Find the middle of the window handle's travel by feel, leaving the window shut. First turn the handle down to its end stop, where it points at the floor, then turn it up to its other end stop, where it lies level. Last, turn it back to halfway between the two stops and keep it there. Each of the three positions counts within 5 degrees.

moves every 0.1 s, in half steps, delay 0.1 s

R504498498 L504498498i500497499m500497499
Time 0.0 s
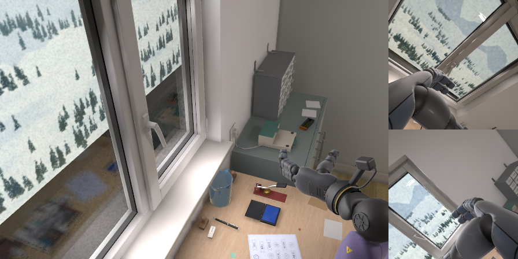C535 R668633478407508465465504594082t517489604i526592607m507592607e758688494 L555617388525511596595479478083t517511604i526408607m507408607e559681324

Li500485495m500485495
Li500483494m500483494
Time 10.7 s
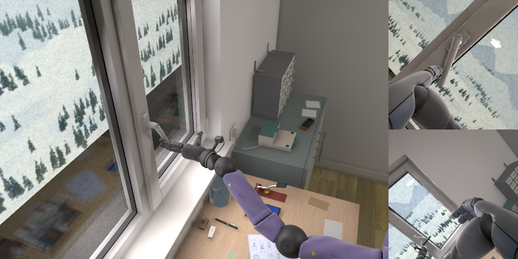C535 R667633478407508465465504594082t517489604i526592607m507592607e758688494 L485674489484500599599500516083t517511604i526370584m507370584e560703397

L536440522503518516500i500510510m500510510
L533436518503512518500i500507507m500506507
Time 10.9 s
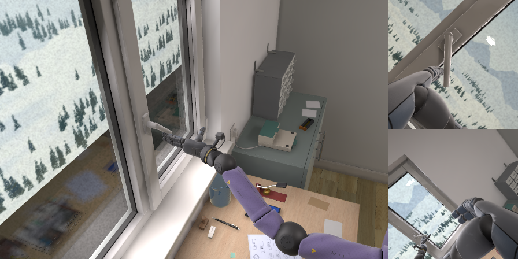C535 R667633478407508465465505594082t517489604i526592607m507592607e758688494 L487671492491498600600501509083t517511604i526373587m507373587e560701398

L531432514503508518500i500502503m500502503
L527434510503506516500i500498498m500498498
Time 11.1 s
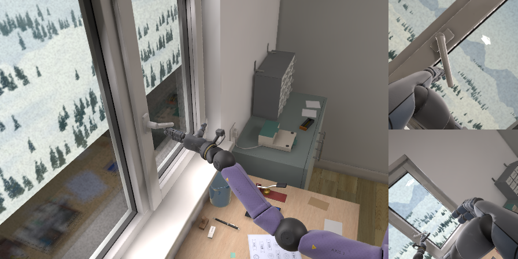C535 R667633478407508465465504594082t517489604i526592607m507592607e758688494 L488667494494497600600503506083t517511604i526375589m507375589e560698399

L522438503505504516500i500495493m500494493
L516446497i500494492m500494492
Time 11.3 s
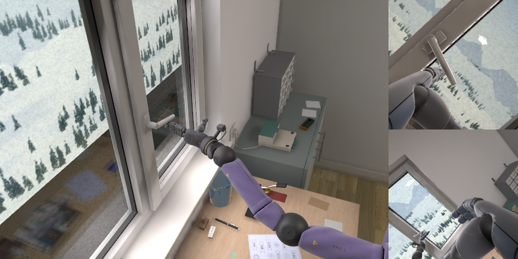C535 R667633478407508465465504594082t517489604i526592607m507592607e758687493 L489662496495497600600505505083t517511604i526374589m507374589e560694401

L512456493501502514500
R504498496 L509464487501500514500i500496493m500496493
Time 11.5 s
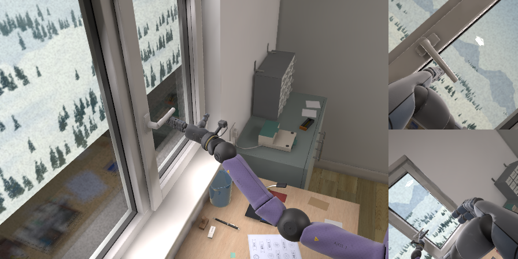C535 R668633478407508465465504594082t517489604i526592607m507592607e758687494 L490658497497495600600506504083t517511604i526371586m507371586e561692402

Li500496493m500496493
Lm500496493
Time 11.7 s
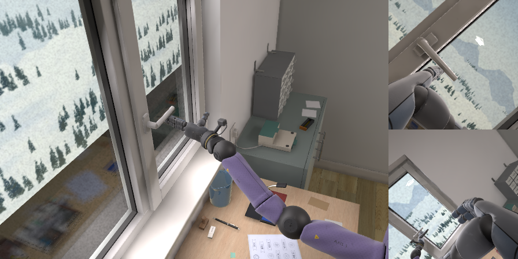C535 R667633478407508465465505594082t517489604i526592607m507592607e758687494 L490658497497495600600506503083t517511604i526370584m507370584e561691402

L511466483i500497495m500497495
Li500499498m500499498
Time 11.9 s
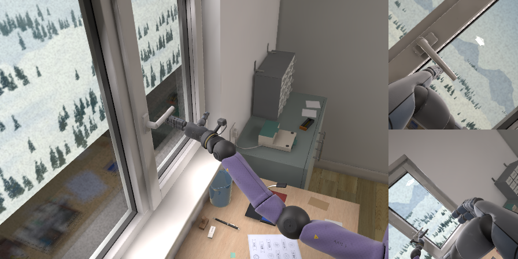C535 R667633478407508465465505594082t517489604i526592607m507592607e758687494 L490658497498495600600505502083t517511604i526369583m507369583e561691402

Li500500499m500501500
L509470481i500501501m500501501
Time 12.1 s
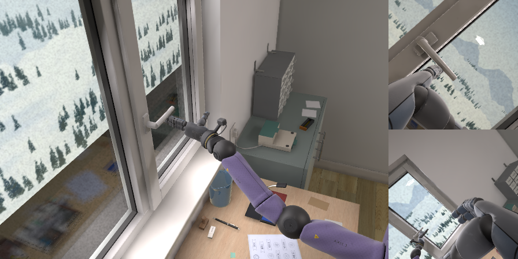C535 R667633478407508465465505594082t517489604i526592607m507592607e758687494 L490658497498495600600505502083t517511604i526369583m507369583e561690402

L507482486499496512500i500502504m500503504
L503494488497496510500i500505506m500505506
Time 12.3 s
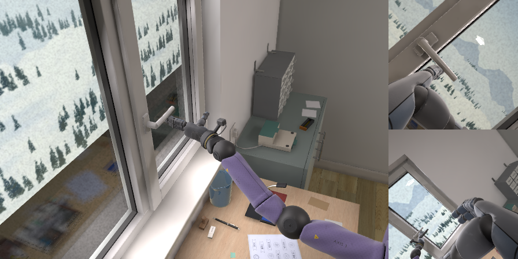C535 R667633478407508465465504594082t517489604i526592607m507592607e758687494 L490658497498495600600505502083t517511604i526371585m507371585e561690402

L499508492497498510500i500505506m500505506
L502520496i500503504m500503504
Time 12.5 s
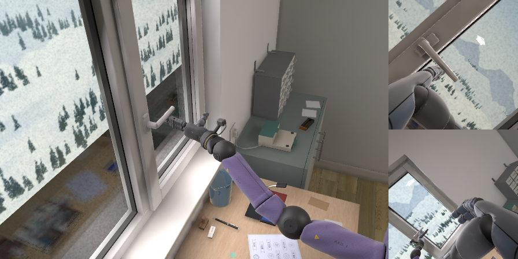C535 R668633478407508465465504594082t517489604i526592607m507592607e758687494 L489658496497495600600505503083t517511604i526373588m507373588e561690402

L521520491i500500501m500500501
R500498500 L539512483i500495495m500495495e484554465
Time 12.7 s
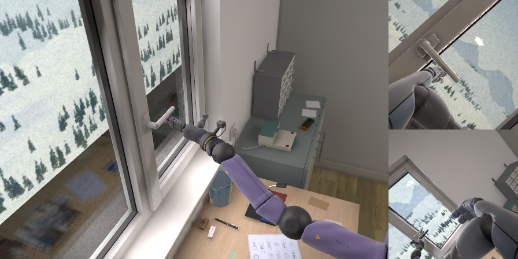C535 R668633477407508465465504594082t517489604i526592607m507592607e758687494 L489659496497495600600507503083t517511604i526376591m507376591e561691402

L541492481500500504500i500495494m500495494e486536471
L535474488502502506500i500496494m500496494e495514488
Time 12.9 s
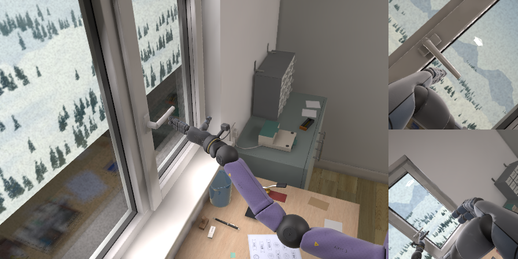C535 R668633478407508465465504594082t517489604i526592607m507592607e758687494 L493661495497496600600508503083t517511604i526375590m507375590e559697398

L526458496i500498497m500498497
L516446503500502502500
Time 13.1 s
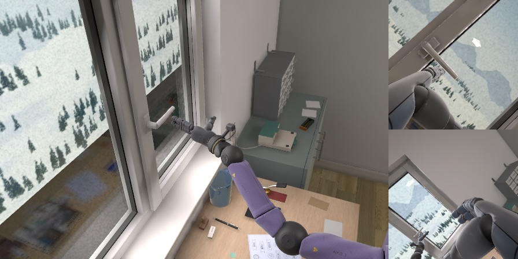C535 R668633477407508465465504594082t517489604i526592607m507592607e758687494 L497659493498495600599510503083t517511604i526371586m507371586e558699396

L507444508502502504500
L497454510
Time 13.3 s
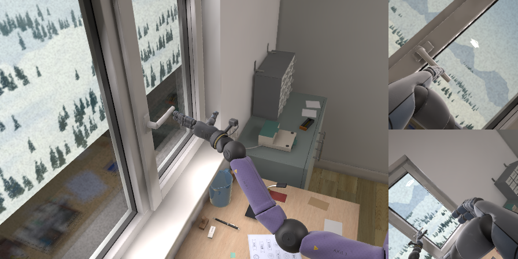C535 R668633478407508465465504594082t517489604i526592607m507592607e758687494 L498653494498495600599511502083t517511604i526371585m507371585e559696397

L485470513
L477486514
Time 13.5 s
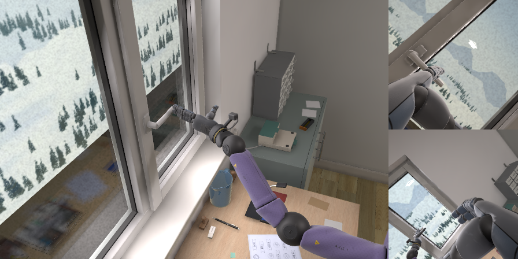C535 R668633478407508465465504594082t517489604i526592607m507592607e758687494 L498648495499494600599512502083t517511604i526371585m507371585e560692399

L480500507
L488508501500498500500
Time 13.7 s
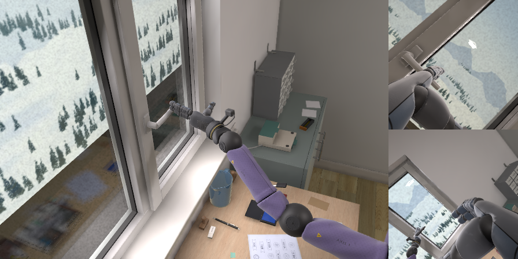C535 R668633478407508465465504594082t517489604i526592607m507592607e758687494 L495647497499494600599512502083t517511604i526371585m507371585e562686403

L494512500498498500500
L496514500496498500500
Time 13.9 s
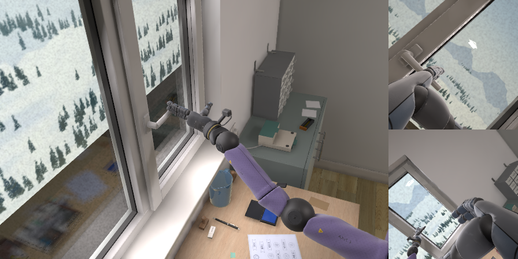C535 R668633478407508465465504594082t517489604i526592607m507592607e758687494 L493648498498494600599512502083t517511604i526371585m507371585e563684404

L496522502492498501500
L494532502490498501500
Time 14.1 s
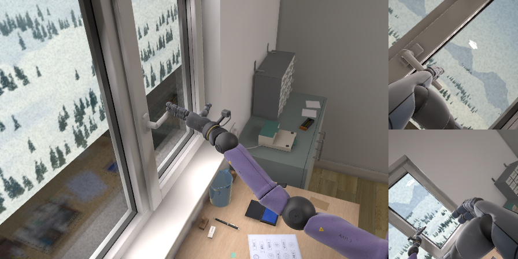C535 R668633477407508465465504594082t517489604i526592607m507592607e758687494 L492648498498495600599514503083t517511604i526371585m507371585e563683405

R500498500 L492540503488498501500i500500501m500500501
L490550503484498499500i500501502m500501502
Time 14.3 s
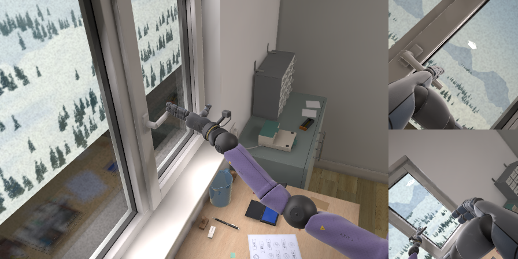C535 R668633477407507465465504594082t517489604i526592607m507592607e758687494 L492650498497498600598517503083t517511604i526370584m507370584e564683405

L490550499482496499500
L490552497482496499500
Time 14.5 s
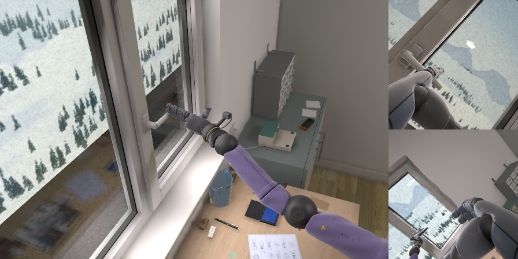C535 R669633478407507465465504594082t517489604i526592607m507592607e758688494 L492653499496503600598521503083t517511604i526370585m507370585e564683405

L488552495484496499500
L487550493484496497500i500497496m500497496
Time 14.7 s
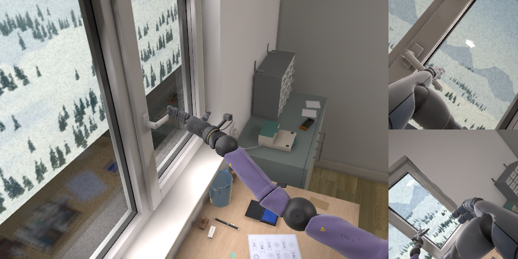C535 R669633478407507465465504594082t517489604i526592607m507592607e758688494 L492656499494509599597525504083t517511604i526371585m507371585e563685404

L487550491484496497500i500496493m500496493
L485550489484496497500
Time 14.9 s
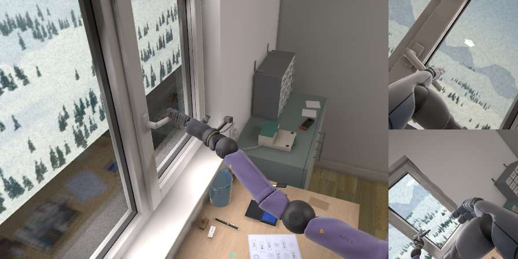C535 R669633478407507465465504594082t517489604i526592607m507592607e758688494 L491659499492514599596528504083t517511604i526371585m507371585e562687403

L481550485484494497500i500496493m500496493
L479546481484490497500i500496493m500496493
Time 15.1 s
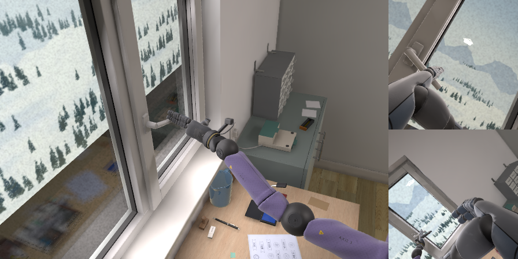C535 R669633478407507465465504594082t517489604i526592607m507592607e758688494 L491663499490520597595532503083t517511604i526368582m507368582e562688403

L477544480484488497500
L476540478486490495500i500500499m500500499
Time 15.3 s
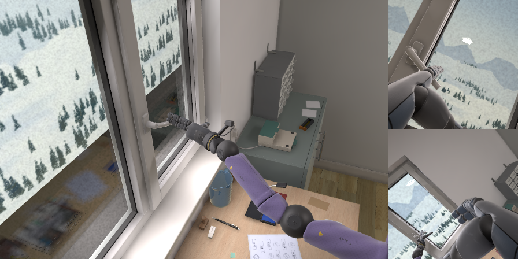C535 R669633478407507465465504594082t517489604i526592607m507592607e758687494 L491666499487526596594535503083t517511604i526367581m507368581e561690402

L478534475490490495500i500503503m500503503
L478528477493492492500i500505507m500505507
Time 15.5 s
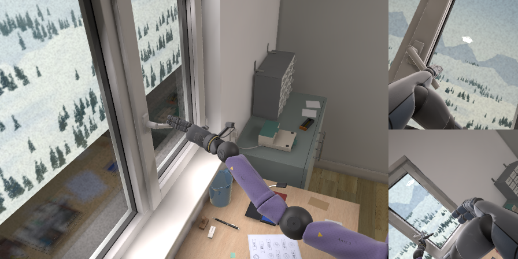C535 R669633478407507465465504594082t517489604i526592607m507592607e758687494 L490669498484531594592538503083t517511604i526367580m507367580e561691401

L481522481497494490500i500504506m500504506
L485520485499494490500i500505506m500505506
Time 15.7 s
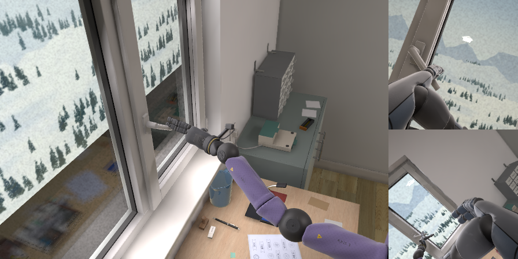C535 R668633478407507465465504594082t517489604i526592607m507592607e758687494 L489671497482534592592539504083t517511604i526370584m507370584e560691400

Li500505506m500505506
Li500503504m500503504
